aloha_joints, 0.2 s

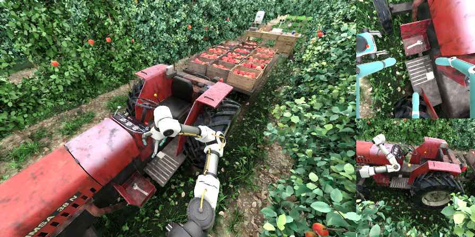R joints 83 75 -39 128 111 -109 101, 435 -325 1241, 23 17 -96, 71 -70 5, 98, tips 0 -55 200, 47 28 199, -48 28 200. Torso joints 404. Base. Head -52 44. Camera 38 -68 1933, 44 -57 -70, -79 -62 0
[1.451, 1.316, -0.685, 2.228, 1.936, -1.898, 1.770, 0.56, 0.000, -0.055, 0.200, 0.047, 0.028, 0.199, -0.048, 0.028, 0.200, 0.404, 0.000, 0.000, 0.000, -0.908, 0.767]

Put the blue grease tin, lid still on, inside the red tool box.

[1.452, 1.315, -0.685, 2.228, 1.937, -1.899, 1.771, 0.56, 0.000, -0.055, 0.200, 0.048, 0.028, 0.199, -0.048, 0.028, 0.200, 0.404, -0.009, -0.049, 0.000, -0.908, 0.767]
